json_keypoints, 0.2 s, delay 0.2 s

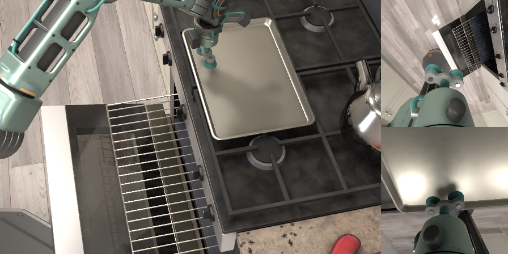R 610 -420 979, 0 0 -100, -62 -79 0, 40. L 487 -16 1181, 0 0 -100, 0 -100 0, 40. Camera -320 -878 2116, 52 27 -81, 50 -87 2
{"right": {"points": [609.8, -420.0, 1098.8, 628.0, -396.7, 978.7, 591.1, -443.9, 978.9]}, "left": {"points": [487.1, -16.3, 1300.9, 487.1, -46.3, 1180.9, 487.1, 13.7, 1180.9]}}

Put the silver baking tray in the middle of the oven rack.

{"right": {"points": [608.4, -421.7, 1071.5, 614.6, -414.2, 951.5, 602.3, -430.0, 951.5]}, "left": {"points": [487.6, -16.8, 1300.7, 487.5, -46.7, 1180.7, 487.5, 13.3, 1180.7]}}
